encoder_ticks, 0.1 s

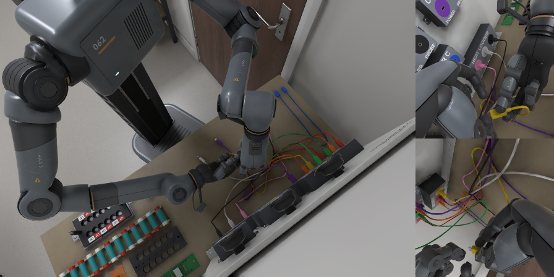R joints 17 57 -60 102 -8 20 -136, 506 -43 149, 33 86 39, 20 34 -92, 1, tips 16 37 123, 24 55 125, 6 55 124, -13 42 57. L joints 44 25 -47 104 48 -84 11, 525 -35 172, -13 16 -98, -55 81 20, 12, tips 18 -26 107, 26 -66 109, 6 -43 74, -13 -40 66. Torso joints 739. Base. Camera 587 -229 911, -25 23 -94, 82 56 -8
2236,2692,1363,3210,1953,2273,504,1,16,37,123,24,55,125,6,55,124,-13,42,57,2547,2330,1513,3234,2597,1093,2168,12,18,-26,107,26,-66,109,6,-43,74,-13,-40,66,739,0,0,2048

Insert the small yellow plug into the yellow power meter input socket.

2236,2692,1363,3211,1953,2272,505,0,23,78,100,22,32,113,6,35,112,-13,41,58,2559,2327,1520,3235,2605,1080,2173,12,18,-26,107,26,-67,109,6,-43,75,-13,-40,66,739,0,0,2048
